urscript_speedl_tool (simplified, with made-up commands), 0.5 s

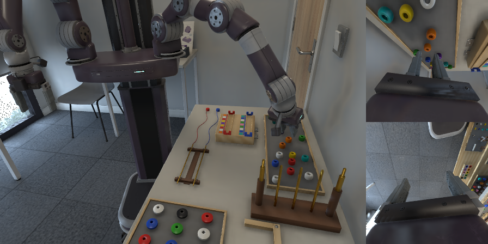R -534 316 739, 0 100 0, 100 0 -3, 94. L 337 454 699, 36 86 36, -70 -1 72, 30. Base. Camera 519, -4 49 87, 100 8 0

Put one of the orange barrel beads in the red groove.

right: speedl(in_tool([0.000, 0.000, 0.000, 0.00, 0.00, 0.00]), a=5)
right: rq_move(0)
left: speedl(in_tool([0.022, 0.001, 0.065, 0.00, 0.00, 0.00]), a=5)
left: rq_move(175)
set_base([0.000, 0.000, 0.000])
